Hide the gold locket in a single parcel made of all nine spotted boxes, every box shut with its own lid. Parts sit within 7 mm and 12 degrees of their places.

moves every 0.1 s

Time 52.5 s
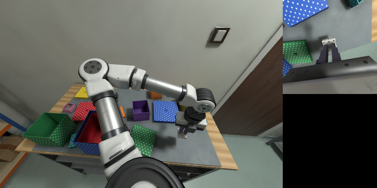C544 R549618308501600500598499479012e460547321

R450481523
R450481523e449508462
R449481522e454511461
R449481521e459510460
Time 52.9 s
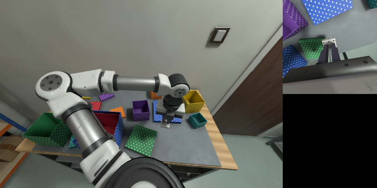C544 R529610317501600500598499479012e439550305

R449481521500499501500e465508460
R449481520e470509461
R449481520
R449481520
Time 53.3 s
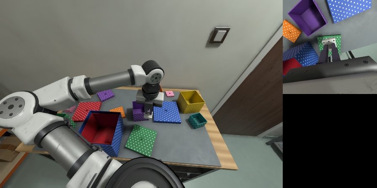C544 R508602326501600500598499480012e425554289

R448482519500499500500
R448484518e487498466
R447488518e490492466
R446492518500500501500e493494472
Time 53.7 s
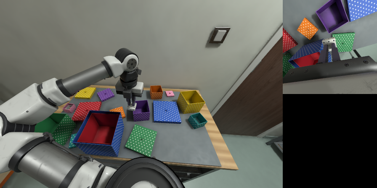C544 R486595334501600500598499481012e419554275

R445497518499499501500e493500477
R445501517e496494477
R445505517e497495480
R445508516
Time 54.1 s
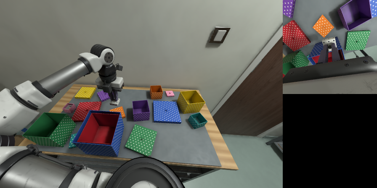C544 R464595341501600499598499481012e417552265

R446513515
R447517515
R447518514
R447519513500499500500
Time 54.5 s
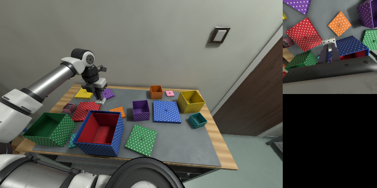C544 R441601347501600500598499481012e415558262

R447519513
R448519513
R448519513
R448519512500499501500
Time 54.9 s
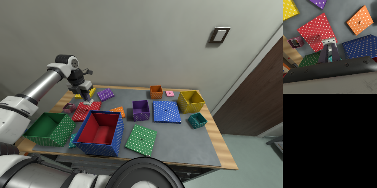C544 R419608352501600500598499482012e414563263

R447519512
R447519511
R447519511
R448519510500500500500
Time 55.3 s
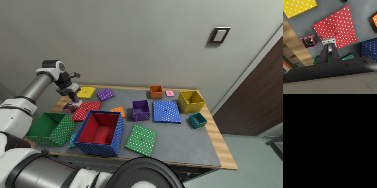C544 R397616357500600500599499483012e415567269

R450519510
R454519509
R465518508
R477515505
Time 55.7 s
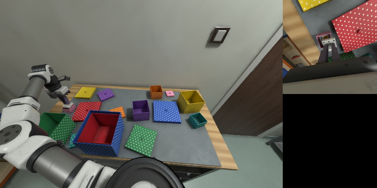C544 R378623360501600500599499483012e418571279

R489508504
R496503502
hold
hold
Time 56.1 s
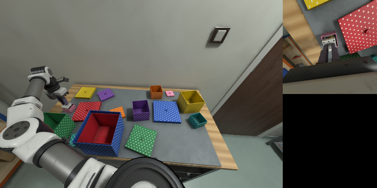C544 R374625360500600500599500483012e419572282

R502502502
R502504503
R502509503
R500512501
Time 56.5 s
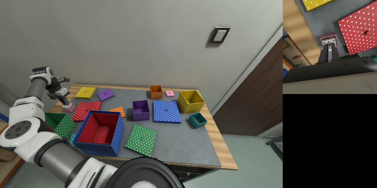C544 R375627361500600500599500483012e419573283

R500514500
R500513500
R500511499
R499508499
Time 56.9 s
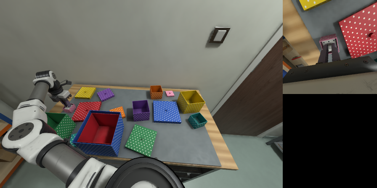C544 R375632361500600500599500483012e419576282

R499505499
R500505500500500500521
R500504500
hold
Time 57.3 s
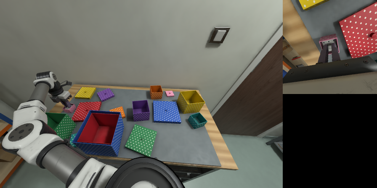C544 R375633361500600500599500483012e419576282

hold
R500500500
hold
hold
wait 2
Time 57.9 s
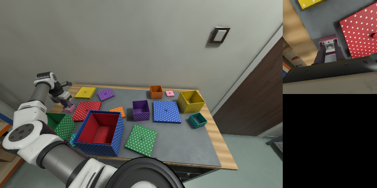C544 R375634361500600500599500483028e419577282

R500485500
R504471500
R519464498
R535470495500499500500
